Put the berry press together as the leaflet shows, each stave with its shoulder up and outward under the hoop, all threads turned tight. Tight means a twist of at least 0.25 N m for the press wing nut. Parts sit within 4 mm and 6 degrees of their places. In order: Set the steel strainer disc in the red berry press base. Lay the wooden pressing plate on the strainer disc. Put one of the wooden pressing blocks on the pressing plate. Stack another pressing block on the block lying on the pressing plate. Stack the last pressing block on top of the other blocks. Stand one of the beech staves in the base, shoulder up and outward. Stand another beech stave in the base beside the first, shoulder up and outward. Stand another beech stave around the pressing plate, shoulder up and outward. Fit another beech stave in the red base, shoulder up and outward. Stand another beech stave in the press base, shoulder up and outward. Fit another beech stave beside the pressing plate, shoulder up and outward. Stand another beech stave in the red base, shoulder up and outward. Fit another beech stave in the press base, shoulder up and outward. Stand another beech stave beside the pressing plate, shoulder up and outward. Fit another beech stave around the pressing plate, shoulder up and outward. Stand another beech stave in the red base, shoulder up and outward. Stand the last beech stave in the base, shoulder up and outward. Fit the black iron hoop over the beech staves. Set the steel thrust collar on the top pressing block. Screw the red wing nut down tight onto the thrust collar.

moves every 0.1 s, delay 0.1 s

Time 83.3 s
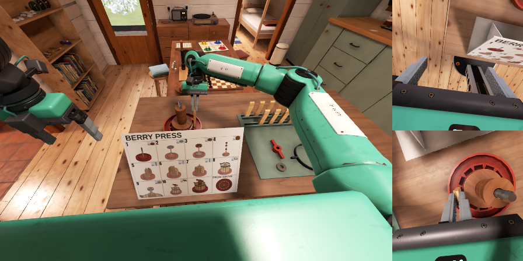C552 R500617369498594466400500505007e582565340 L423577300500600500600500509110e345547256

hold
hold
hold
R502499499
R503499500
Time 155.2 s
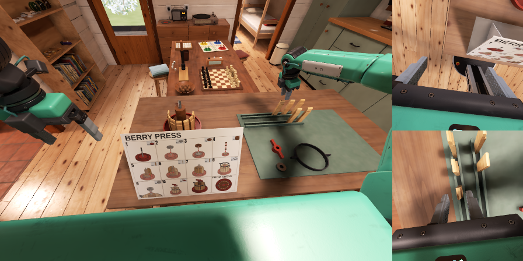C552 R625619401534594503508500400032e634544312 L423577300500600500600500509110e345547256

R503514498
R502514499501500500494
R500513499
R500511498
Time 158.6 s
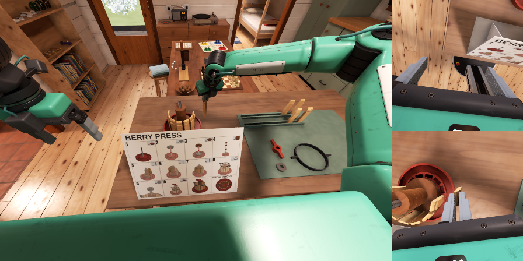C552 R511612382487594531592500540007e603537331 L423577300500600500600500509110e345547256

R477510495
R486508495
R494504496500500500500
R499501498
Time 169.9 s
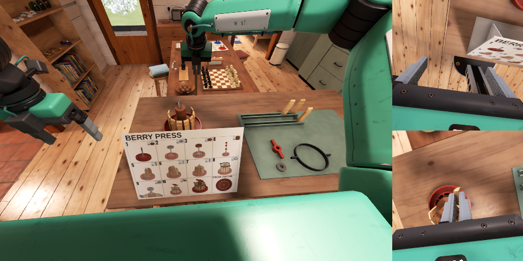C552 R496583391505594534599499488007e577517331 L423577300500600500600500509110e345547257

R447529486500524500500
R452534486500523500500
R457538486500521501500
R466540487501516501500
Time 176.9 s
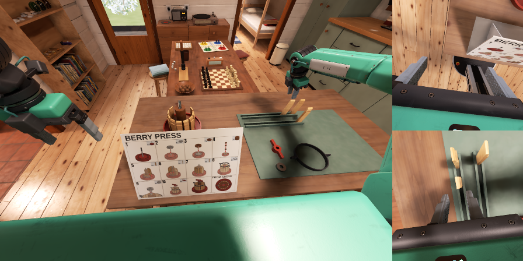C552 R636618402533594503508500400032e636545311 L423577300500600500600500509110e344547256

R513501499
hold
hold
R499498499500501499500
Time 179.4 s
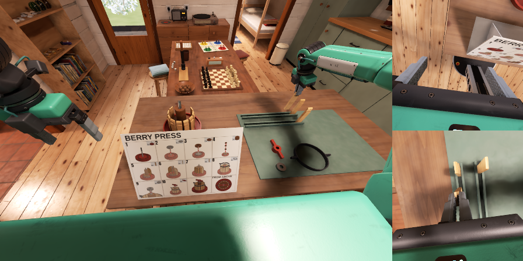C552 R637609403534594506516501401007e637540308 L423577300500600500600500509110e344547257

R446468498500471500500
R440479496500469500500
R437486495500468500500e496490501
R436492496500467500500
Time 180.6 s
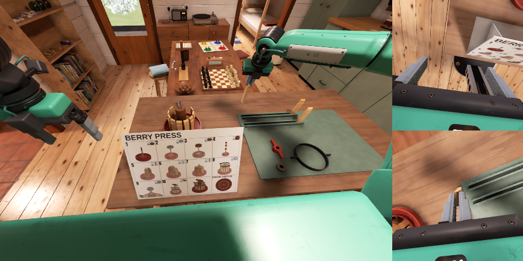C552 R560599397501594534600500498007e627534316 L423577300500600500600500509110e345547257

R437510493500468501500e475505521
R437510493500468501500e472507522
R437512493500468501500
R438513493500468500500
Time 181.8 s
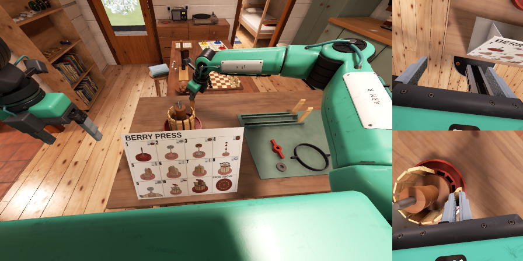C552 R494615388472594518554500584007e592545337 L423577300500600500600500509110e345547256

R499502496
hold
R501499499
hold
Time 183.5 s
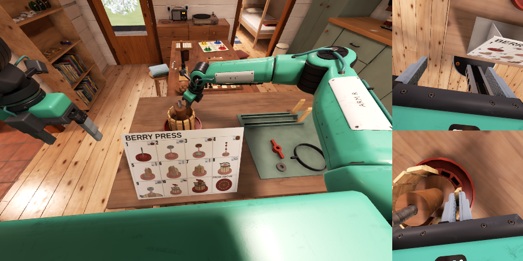C552 R491625385472594518554500584007e590549338 L423577300500600500600500509110e345547256

hold
hold
R501502500499500500515
hold
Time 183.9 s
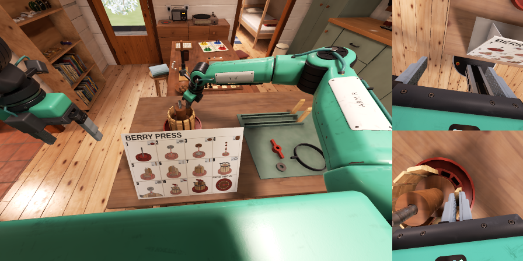C552 R491625385472594518554500584017e590550338 L423577300500600500600500509110e345547257

hold
hold
R501492498
R501482498
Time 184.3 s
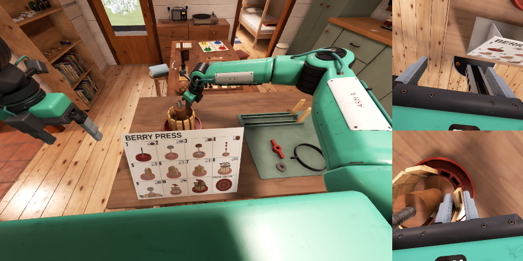C552 R491625385472594517554501584022e590550338 L423577300500600500600500509110e345547256

R509474498
R525471497
R543474496501498500510e537487486
R557481495500496500500e549494480
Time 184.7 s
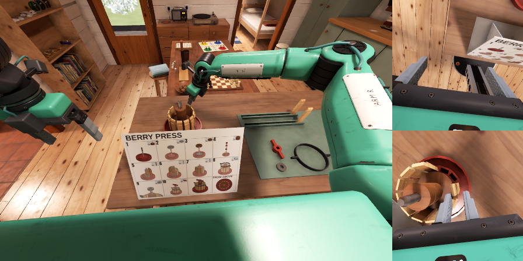C552 R500614384472594518553500585031e600544334 L423577300500600500600500509110e345547256

R564488495500494500500e551500477
R566494496500493500500e551505474
R566497496500493500500e548506472
R566499496499493500500e545508470
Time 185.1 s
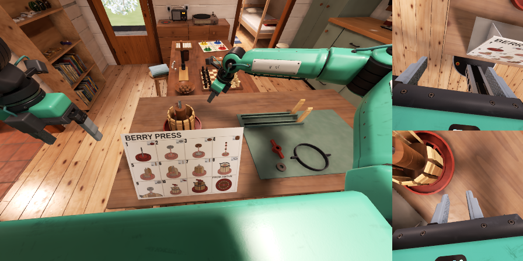C552 R527611383470594516545500589032e621545323 L423577300500600500600500509110e345547256

R566500496499492500500e541508469
R566501497500492500500
R566502497500492500500
R566503497500492500500
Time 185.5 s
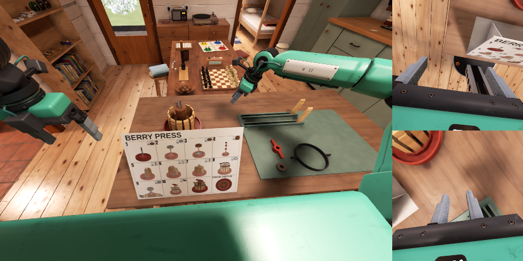C552 R555611382467594512534500594032e638549309 L423576300500600500600500509110e345547257

R566504497500492499500
R565505497500492499500e521507474
R565504497500492500500e518506476
R565504498500492500500e515505478
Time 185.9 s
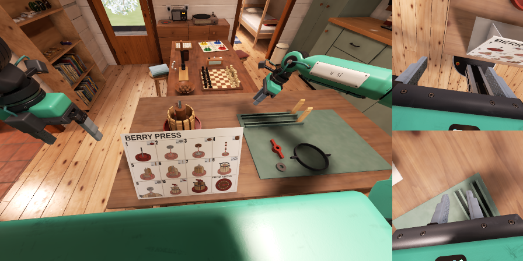C552 R582613382466594508523500597032e648553297 L423577300500600500600500509110e345547257

R565505498500491500500
R565505498500491499500
R565505498500491499500
R565506498500491499500
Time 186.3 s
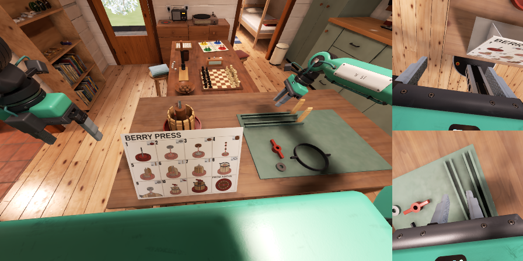C552 R610615382466594503510500599032e653555289 L423577300500600500600500509110e344547257

R564506499500491500500
R563505500500491500500e497500506
R560505501500492499500e495500509
R555503502500494499500
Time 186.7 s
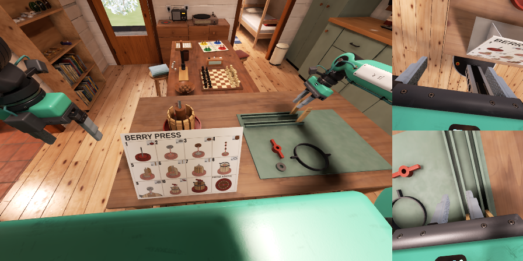C552 R637618383465594499498500600032e653556289 L423576300500600500600500509110e344547257

R547503502499496499500
R538501503500497499500
R529500504
R520498505
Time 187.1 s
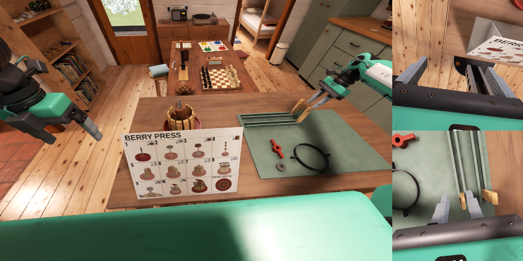C552 R654619384465594497493500600032e649558295 L423577300500600500600500509110e344547257

R511498504
R504498501
hold
hold
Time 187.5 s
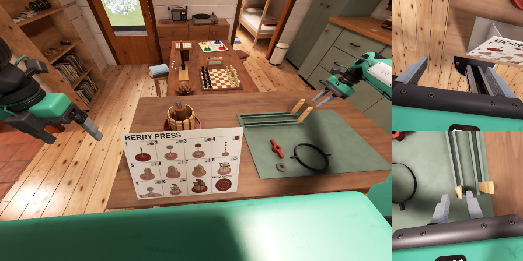C552 R658619386466594497493500600032e648558298 L423577300500600500600500509110e344547257

R499498499500500500500
R499499499
R497505500500499500500
R496510501501499500494
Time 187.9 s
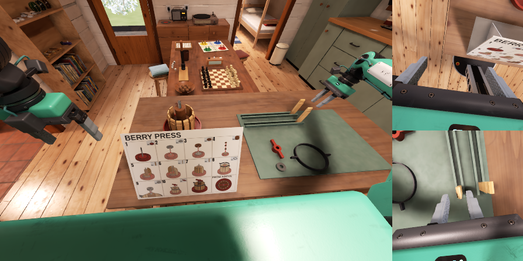C552 R657620386466594497492501600032e647559298 L423577300500600500600500509110e344547257

R496514501
R498515500500500500490
R499513499
R500510498
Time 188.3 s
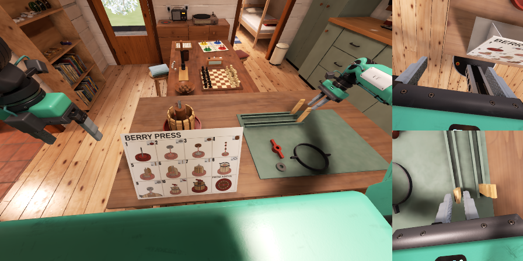C552 R656626386466594497492500600022e646561299 L423577300500600500600500509110e344547257

R500506498
R499502499501500500478
hold
hold
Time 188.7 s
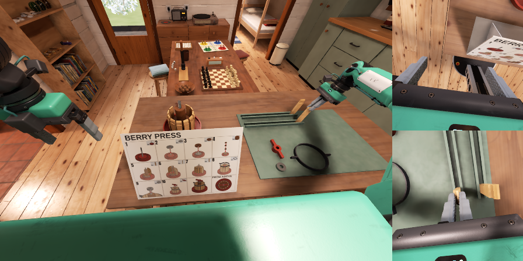C552 R656628386465594497492500600007e647562299 L423577300500600500600500509110e344547257

hold
R499497499
R499488499
R499476499
R497462499500501500500
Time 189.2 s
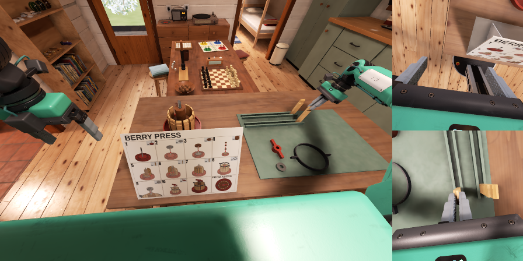C552 R656623386466594497492500600007e647560299 L423577300500600500600500509110e344547257

R492452500500503500500e501479496
R480447501500507500500
R467446502500511500500
R456451502500517500500
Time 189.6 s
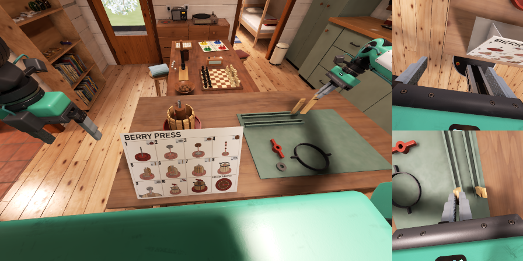C552 R649602387466594501502500600007e650551294 L423576300500600500600500509110e344547257

R449457502500522500500
R444464502500524501500
R441468503500525501500
R439472503500526501500
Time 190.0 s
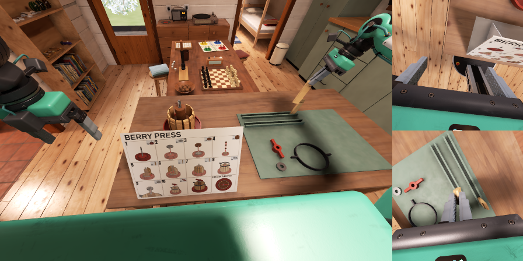C552 R629588388468594510530500595007e652548289 L423576300500600500600500509110e344547257

R438475503500526500500e497488502
R437479502500526500500e493485509
R436481502500527501500e490485513
R435484503500527501500e485483519
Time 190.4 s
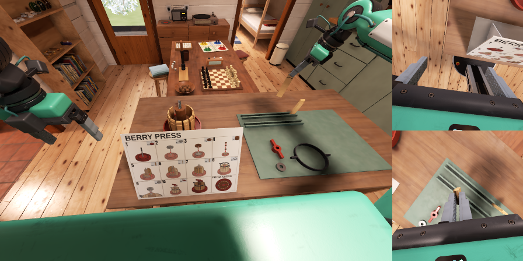C552 R600579389475594523568500574007e650542291 L423577300500600500600500509110e344547257

R435485503500527501500e481480522
R434488503500527500500
R434490502500527500500
R434492502501526500500
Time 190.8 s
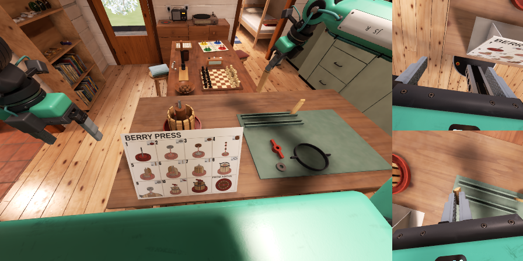C552 R572574391486594531591499542007e640533302 L423577300500600500600500509110e345547257

R435494502501527501500e458475534
R434497502500527501500e451474535
R434498502500527501500e444476535
R434502501500528500500
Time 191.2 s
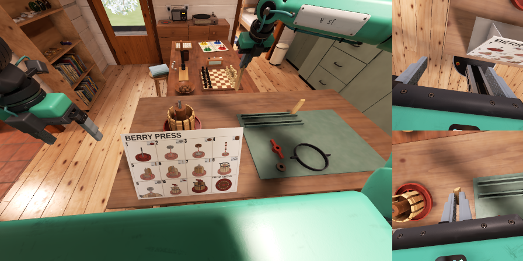C552 R548573391497594534600500509007e626526313 L423577300500600500600500509110e345547257

R435504501500528500500
R435508501500528500500
R436510500500528500500
R437514499500528501500
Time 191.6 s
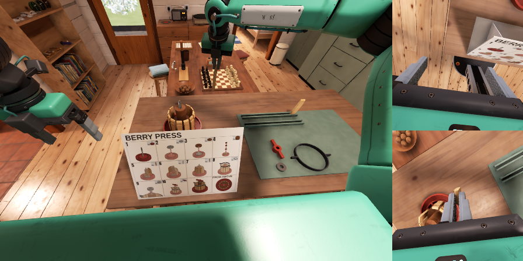C552 R521576392512594532595499469007e599519326 L423577300500600500600500509110e345547257

R438519499500528501500e424506517
R441525499501528500500
R444530498501527500500
R450536496500526500500
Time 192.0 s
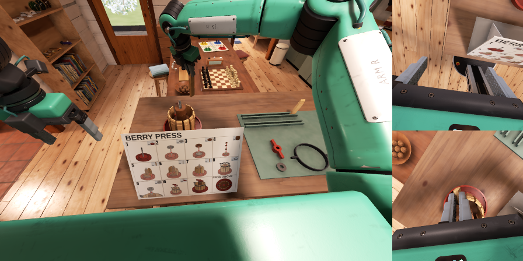C552 R494585392524594525574499433007e568521333 L423577300500600500600500509110e345547257

R456542495500523500500
R466545494500518500500
R476545494501512501500
R487540494501507501500
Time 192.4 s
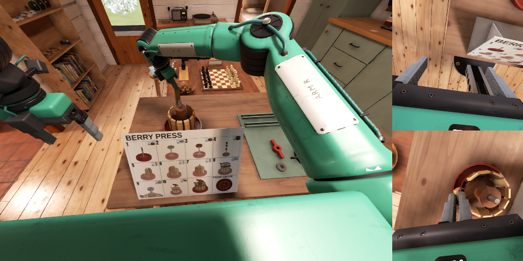C552 R476605390531594516549499413007e540537335 L424577300500600500600500509110e346547257

R494533494
R500523493500501500500
R502516492
R502507495
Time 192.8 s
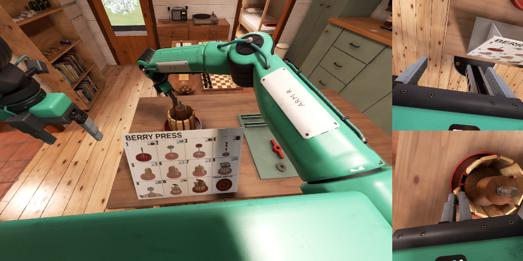C552 R474616387531594516546500411007e538542336 L424577300500600500600500509110e345547257

R502502497
hold
hold
R504499497500501500500
R507499496
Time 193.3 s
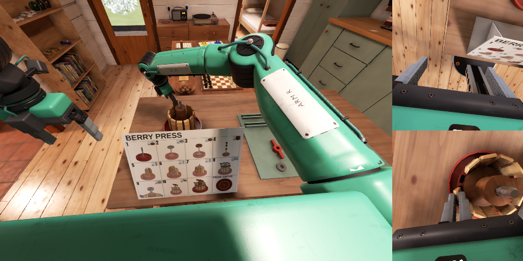C552 R475617387531594516546499411007e539543336 L424577300500600500600500509110e345547257

R506501496
R503504498
R501506499
R501507499
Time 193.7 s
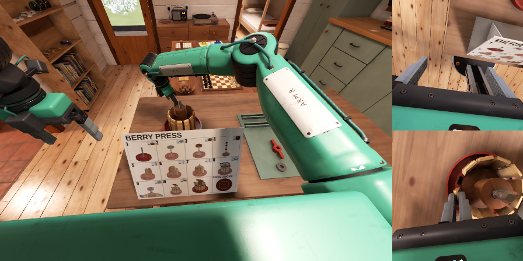C552 R476619386531594515546499411007e540543336 L424577300500600500600500509110e345547257

R501508499
R501509499
R501508499
R501507499
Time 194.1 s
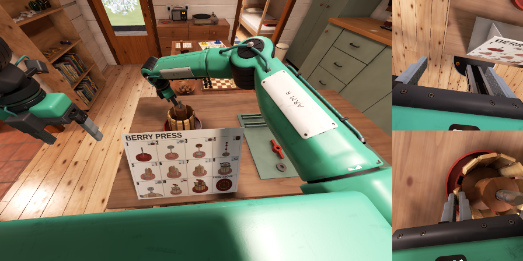C552 R476622386531594515546499411007e540545337 L424577300500600500600500509110e345547257

R502504499
R502502499
hold
hold
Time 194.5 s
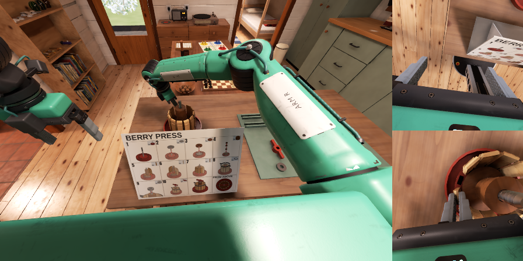C552 R476624386531594516546500411007e540546337 L424577300500600500600500509110e345547257

hold
R501502499500500500515
hold
hold
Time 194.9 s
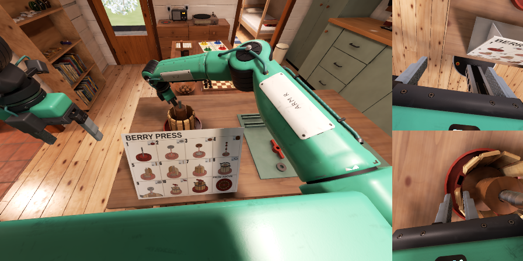C552 R476625386531594515546499411022e539546337 L424577300500600500600500509110e345547257

hold
R502492498
R502482498
R510474503
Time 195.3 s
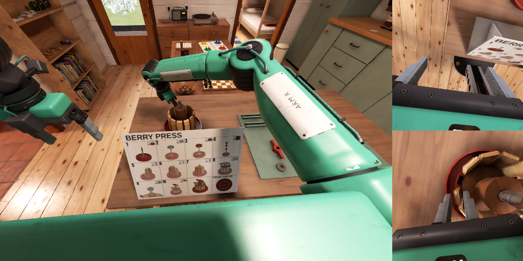C552 R476623386531594515546499411022e540546337 L424577300500600500600500509110e345547257

R525473511
R541477515500501501510
R555482515500503501500
R562488513500504500500e547486502
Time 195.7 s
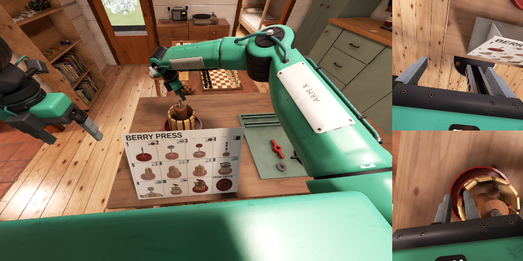C552 R488613391531594515545500411032e549539338 L424577300500600500600500509110e346547257

R565492511500504500500
R565495508500504500500
R566497507500504500500
R566498506500505500500
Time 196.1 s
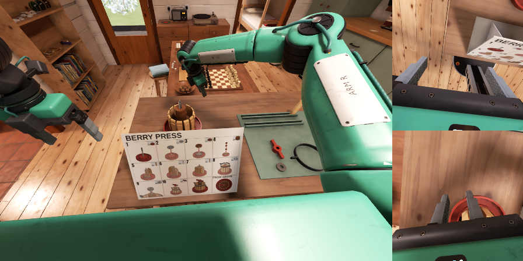C552 R515611396531594514539500408032e570534338 L423577300500600500600500509110e345547256

R566500505500505500500
R566501505500505500500
R566502504500504500500e542500488
R566502503500504500500e541501486
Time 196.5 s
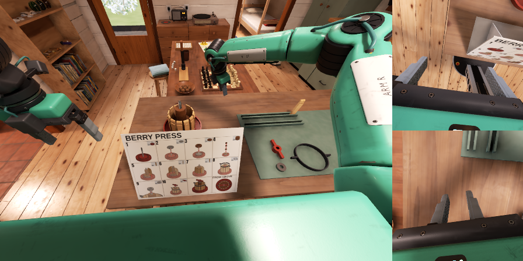C552 R546611399532594511532500405032e596533333 L423577300500600500600500509110e345547256

R565503503500505500500e538504486
R566503503500505500500e536505485
R566504502500505500500e534506485
R566504502500505500500e532506484
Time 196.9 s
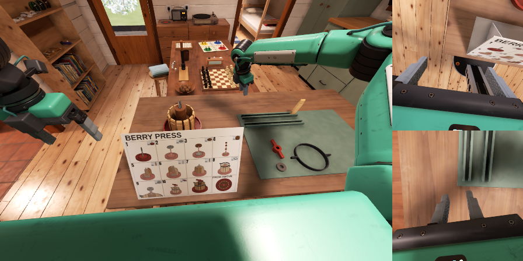C552 R573613401532594509526500403032e612534326 L423577300500600500600500509110e345547256

R565505501500505500500
R565505501500505500500
R566505501500505499500
R566505500500505499500e525519486
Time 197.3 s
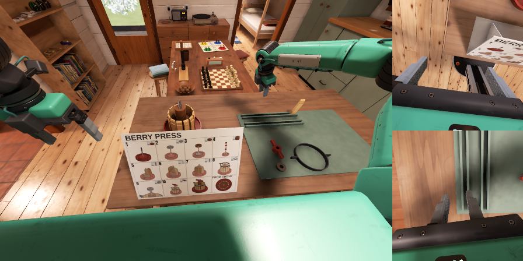C552 R601615402533594506519500402032e625537318 L423577300500600500600500509110e345547256

R566505500500505499500e522517486
R566505499500505499500
R564504500501505499500
R561504499501505500500
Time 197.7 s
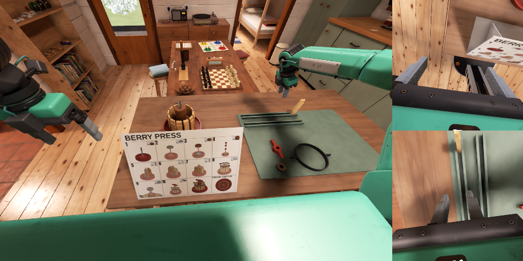C552 R628618403534594504511500401032e634543312 L423577300500600500600500509110e345547256

R556503499
R548502499500502500500
R540500500
R530499500500501499500
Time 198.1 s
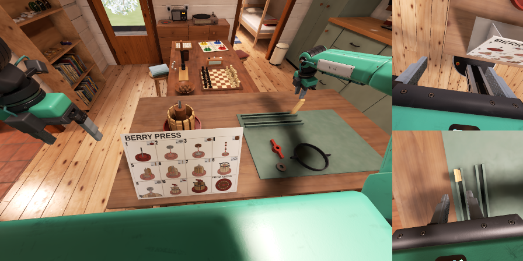C552 R649619403533594502508500400032e637547310 L423577300500600500600500509110e344547256

R522498500
R513497499
hold
R501498499
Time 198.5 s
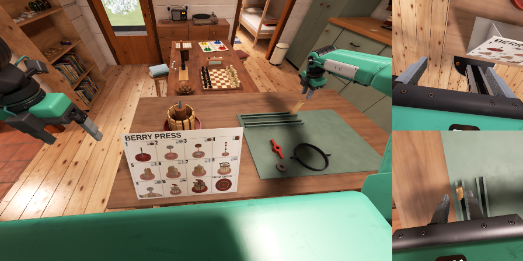C552 R656619404534594502507500400032e637548310 L423577300500600500600500509110e344547256

hold
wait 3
R498499498
R497499498
hold
